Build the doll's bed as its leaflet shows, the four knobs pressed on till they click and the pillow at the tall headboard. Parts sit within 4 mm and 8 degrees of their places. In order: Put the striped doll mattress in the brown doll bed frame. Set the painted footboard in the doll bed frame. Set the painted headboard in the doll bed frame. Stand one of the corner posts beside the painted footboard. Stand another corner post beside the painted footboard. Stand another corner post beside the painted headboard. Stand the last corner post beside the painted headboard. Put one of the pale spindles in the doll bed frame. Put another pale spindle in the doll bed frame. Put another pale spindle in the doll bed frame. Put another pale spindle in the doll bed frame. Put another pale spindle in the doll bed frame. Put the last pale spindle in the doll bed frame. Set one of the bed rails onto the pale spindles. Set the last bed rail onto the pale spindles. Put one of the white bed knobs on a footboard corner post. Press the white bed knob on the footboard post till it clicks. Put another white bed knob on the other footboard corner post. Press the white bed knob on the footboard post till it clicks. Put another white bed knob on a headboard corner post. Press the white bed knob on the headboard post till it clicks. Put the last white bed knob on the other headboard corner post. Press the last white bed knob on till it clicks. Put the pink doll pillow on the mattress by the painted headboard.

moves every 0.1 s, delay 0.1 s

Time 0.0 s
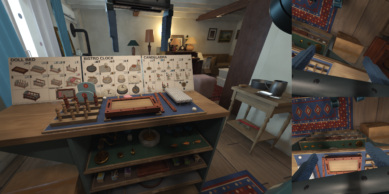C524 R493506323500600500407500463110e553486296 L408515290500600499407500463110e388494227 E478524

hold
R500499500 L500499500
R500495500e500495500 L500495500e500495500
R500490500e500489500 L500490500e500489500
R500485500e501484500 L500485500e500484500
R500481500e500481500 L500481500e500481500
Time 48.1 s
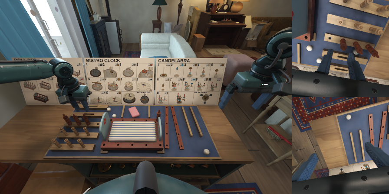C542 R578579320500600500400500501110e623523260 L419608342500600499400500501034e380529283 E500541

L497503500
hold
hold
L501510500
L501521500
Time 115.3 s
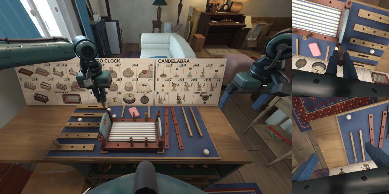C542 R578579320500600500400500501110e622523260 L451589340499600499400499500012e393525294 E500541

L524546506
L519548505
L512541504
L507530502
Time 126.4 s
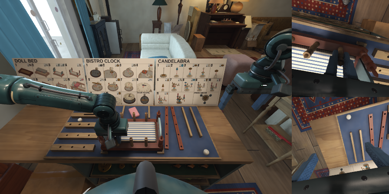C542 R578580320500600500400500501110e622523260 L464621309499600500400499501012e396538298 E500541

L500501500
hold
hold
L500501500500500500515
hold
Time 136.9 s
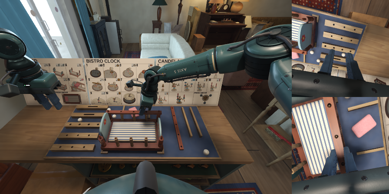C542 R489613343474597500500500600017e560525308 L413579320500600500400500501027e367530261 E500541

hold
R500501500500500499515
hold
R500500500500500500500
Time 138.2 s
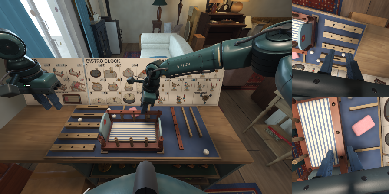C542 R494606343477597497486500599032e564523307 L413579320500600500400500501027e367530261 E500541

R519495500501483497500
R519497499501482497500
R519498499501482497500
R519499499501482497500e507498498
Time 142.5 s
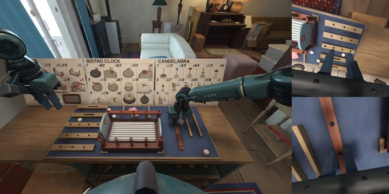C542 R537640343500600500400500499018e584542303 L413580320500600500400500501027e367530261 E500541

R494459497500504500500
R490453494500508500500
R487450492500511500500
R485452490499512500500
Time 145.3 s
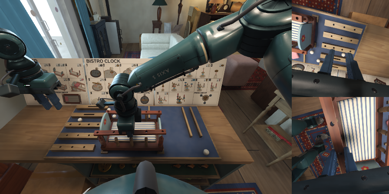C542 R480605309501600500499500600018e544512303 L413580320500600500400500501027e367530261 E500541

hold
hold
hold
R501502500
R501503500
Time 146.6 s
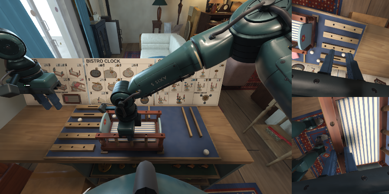C542 R481610309500600500499500600018e543514304 L413579320500600500400500501027e367530261 E500541

R500506500
R500505500
R500505500
R500505500
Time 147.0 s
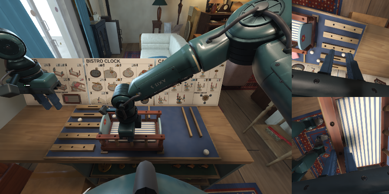C542 R481612309500600500499500600018e542516304 L413579320500600500400500501027e367530261 E500541

R500503500
hold
hold
R500501500500500500515
hold
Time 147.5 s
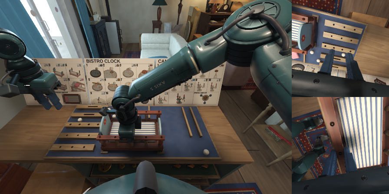C542 R481613309500600500499500600018e542516305 L413579320500600500400500501027e367530261 E500541

hold
hold
hold
hold
R506487501500498500500 L507507507499498500507
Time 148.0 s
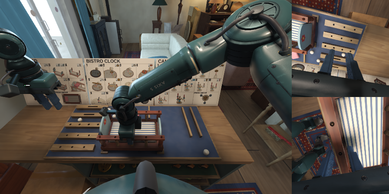C542 R481614309500600500499500600033e542516305 L413579320500600500400500501027e367530261 E500541

R513475502500494500500 L515514515497497500500
R526474504500488500500e529482495 L522520522495496500500e518492533
R537480504500484500500e538485494 L527524527495495500500
R542485505500482500500e543490494 L529526529495494500500
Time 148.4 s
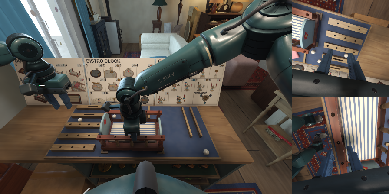C542 R486606310500600500490500599033e550511303 L418585326500600495400500497034e371528270 E500541

R542487505499481499500 L529526530494494499500
R541487505499480499500 L529526530494494499500
R541487505500480500500 L529527529494494499500
R542487505500481500500 L529527529495494499500
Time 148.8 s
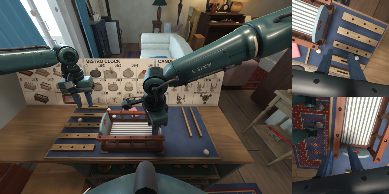C542 R504600312500600500462500593033e569508300 L431596338501599486401499488034e385529288 E500541

R543487504500481499500 L529528528495494499500
R542487504500481499500e539498479 L524533524496495499500
R541488505500481500500 L519539520497496499500
R541487505500481500500 L515543517498497499500e531527516
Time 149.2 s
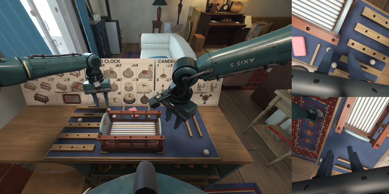C542 R523594314500600500437500578033e588508292 L442609350504598478402499479034e401537301 E500541

R542487505500481499500 L513543514498497499500e530526512
R542487504499481499500 L509535509
R541487504499481499500 L504525505500499500500
R541487504500481499500 L501514502
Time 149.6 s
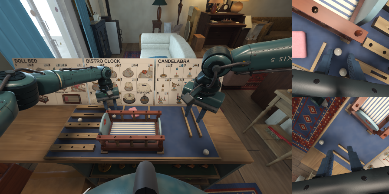C542 R541588316500600500418500557033e604511281 L448626356506597475403499475034e413549306 E500541

R542487505500480500500e525510473
R542487504500480500500e522509473 L500500500500500500500
R541488504500481499500e520512475
R541488505500481499500e518519479
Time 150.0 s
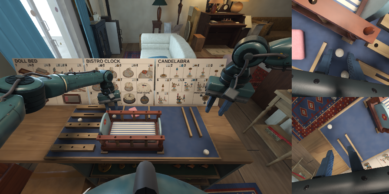C542 R561582318499600500404499527033e617517266 L449630356506597475403499475034e415551306 E500541

R540490505500482499500
R532497503499485500500
R521502502500490500500
R511503501500495499500
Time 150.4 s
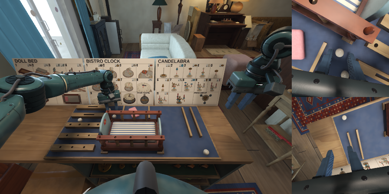C542 R575579319499600500400499505033e622523261 L449630356506597475403499475034e415551306 E500541

hold
hold
hold
L500511501
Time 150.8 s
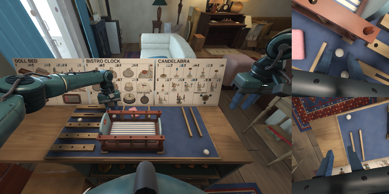C542 R578579320500600500400500500033e623524259 L449630356506597475403499475034e415551306 E500541

L500521501
L500521500
L500515500
R500500500 L500508500
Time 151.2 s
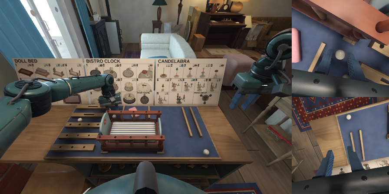C542 R578579319500600500400500501033e623524259 L449636356506597475403499475034e418555306 E500541

hold
hold
L500500500500500500465
hold
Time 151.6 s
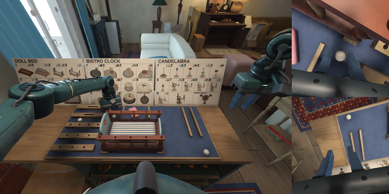C542 R578580320500600500400500501033e623524260 L449638357506597475403499475032e418557306 E500541

hold
hold
hold
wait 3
L501486500
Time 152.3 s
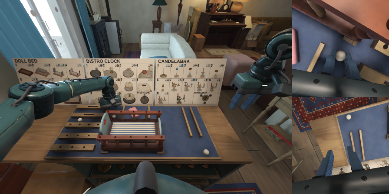C542 R578580320500600500400500501033e623524260 L449638357506597475403499475021e418557306 E500541

L504472500
L511460498e493475502
L520456495e497473502
L529456493e503474503
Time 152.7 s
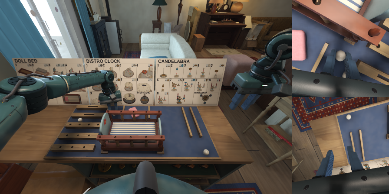C542 R578579320500600500400500501033e623524259 L452625356506597475403499475021e416547307 E500541

L535460492e509478503
L540466491e514482503
L543471490e519484504
L548481489e526490505
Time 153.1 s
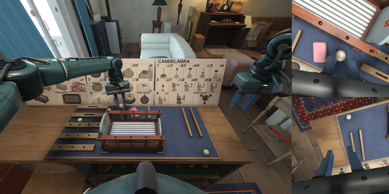C542 R578580320500600500400500501033e623524260 L468609353506597475403499475021e421539308 E500541

L551489489e531495505
L552494489e534499504
L553494489500500499500e535500502
L553495489e539501501
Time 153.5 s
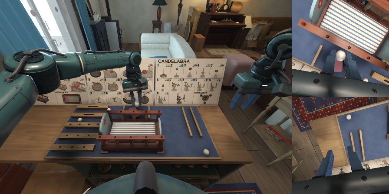C542 R578579320500600500400500501033e623524259 L487604348505597475403499475021e432537310 E500541

L550497489
L539501491
L527505494
L513504497
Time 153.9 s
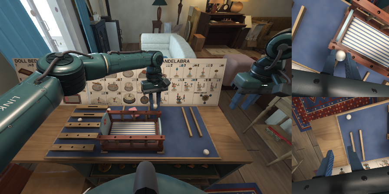C542 R578579320500600500400500501033e622524260 L509603343506597475403499475021e450539309 E500541

L504502499
hold
hold
hold
L500502501
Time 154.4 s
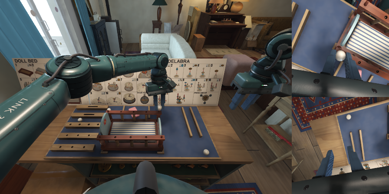C542 R578579320500600500400500501033e623524260 L511604343506597475403500475021e451540309 E500541

L500504501
L500505500
L500505500
L500506500
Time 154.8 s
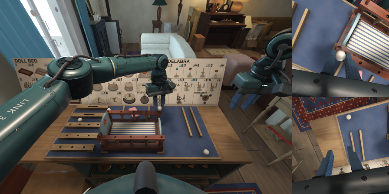C542 R578579320500600500400500501033e623524259 L511606343506597475403500475021e451540309 E500541

L500506500
L500505500
L500505500
L500505500
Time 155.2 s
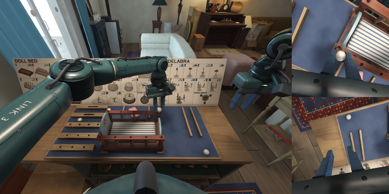C542 R578579320500600500400500501033e623524260 L511609343506597475403500475021e451542309 E500541

L500506500
L500506500
L500507500
hold
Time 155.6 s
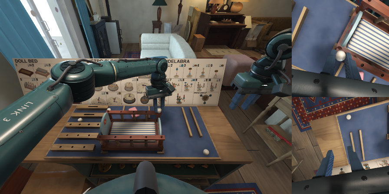C542 R578579320500600500400500501033e623524260 L511609343506597475403500475021e452543309 E500541

hold
L500504500
L499501500500500500514
hold
L500501500
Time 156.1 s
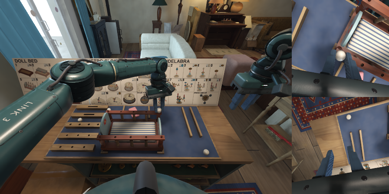C542 R578580320500600500400500501033e623524260 L511609343506597475403500475026e451543309 E500541

hold
L500497500
L500490500
L500482500501500501500e500486500
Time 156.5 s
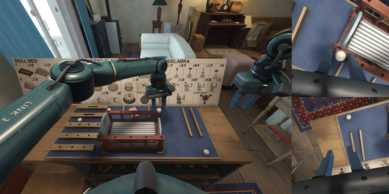C542 R578579320500600500400500501033e623524260 L511609343506597475403500475035e451543309 E500541

L500485500506500502500
L500492500511501503500
L499498500513501503500
L500501500513500503500
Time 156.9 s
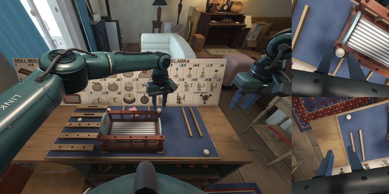C542 R578579320500600500400500501033e623524260 L511603343503599486403500476035e449536309 E500541

L500502501510500503500
L500501500507500502500
L501500500504500501500
L500500500
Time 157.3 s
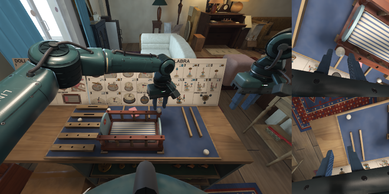C542 R578579320500600500400500501033e623524260 L511604343499600500403499475035e447532309 E500541

hold
L500500500500500500465
hold
hold
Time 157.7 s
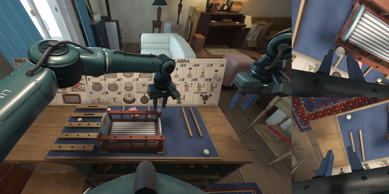C542 R578579320500600500400500501033e623524260 L511604343499600500403499475022e447531309 E500541

hold
hold
hold
L500501500
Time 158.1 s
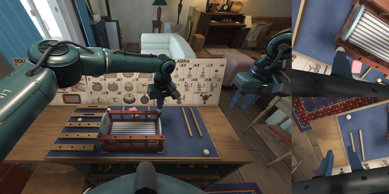C542 R578579320500600500400500501033e623524259 L511604343499600500403499475000e447531309 E500541

L500503500
L500505500
L500505500
L500505500
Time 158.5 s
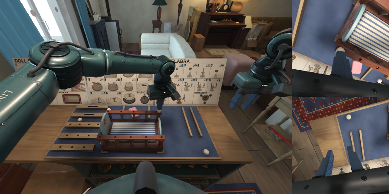C542 R578579320500600500400500501033e623524260 L511605343499600500403499475000e447532309 E500541

L500507500
L500509500
hold
hold
R497512498500500500503 L499497500e499495499
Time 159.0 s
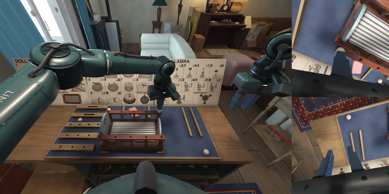C542 R578579320500600500400500501033e623524260 L511605344500600501403500475000e447533310 E500541

R493524494 L496483499e495486498
R490535490 L486469497500501500500e482479498
R487541487e502516503 L473466493500502500500e468476497
R486545486500499500500 L461474490500503500500e458479495
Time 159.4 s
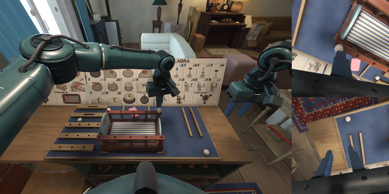C542 R574591316500600500400500501036e623529260 L507597342499600500403499476000e440525308 E500541

R487546486 L453485489500504500500e451485493
R486546486 L450490489500504500500e449489490
R486546486e498517509 L449491488499504500500e450491487
R487546486 L449492488499503500500e452493484
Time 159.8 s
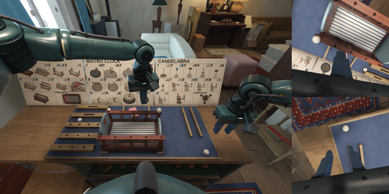C542 R569608311500600500400500500036e623532263 L490590338500600501402500481000e424520305 E500541

R488543488e496518511 L450492488499503500500e453495481
R491535491e497518508 L449491488500504501500e455497478
R495526494 L449491488500504501500e456498475
R498513498 L449491488499504501500e458501473
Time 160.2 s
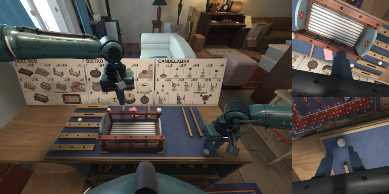C542 R564627305500600499400500500036e621541268 L468586333500600501401500486000e403518297 E500541

L449491488499504500500e460502470
L449492488500504500500
L450491488500503501500
R500500500 L450491487500503501500
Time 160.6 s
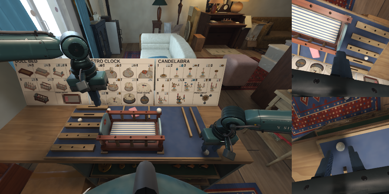C542 R563630305500600500400500500036e621542269 L443582327501600501400501493000e381520281 E500541

L450491488500504501500
L450492488499504500500
L453493489499503500500e479510466
L463499492500502501500
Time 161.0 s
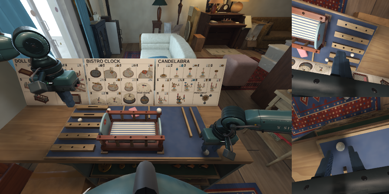C542 R563630305500600500400500500036e621542269 L424579322501600500400501498000e371524268 E500541

L476505495500502501500
L488506498
hold
L500500500
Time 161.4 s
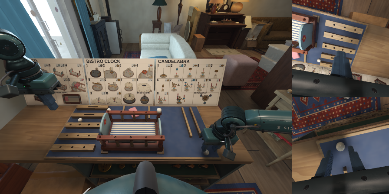C542 R563630305500600500400500500036e621542269 L413580320501600500400501501000e367528260 E500541

hold
R500502500
R500510500
R500519500
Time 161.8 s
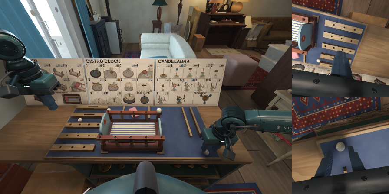C542 R563630305500600500400500500036e621542269 L413580320500600500400500501000e367528260 E500541

R500519499
R500514500
R500507500
hold
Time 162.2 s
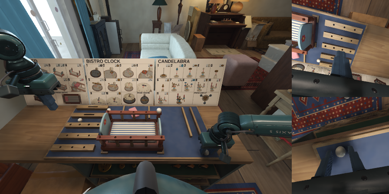C542 R563638305500600500400500500036e619545272 L413580320500600500400500500000e367528260 E500541

hold
R500500500501500500465
hold
hold
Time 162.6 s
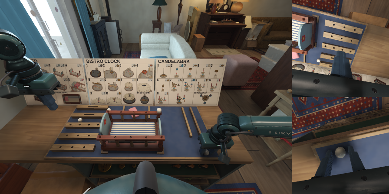C542 R563638305500600501400500500031e619545272 L413580320500600500400500500000e367528260 E500541

hold
hold
hold
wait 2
R500487500
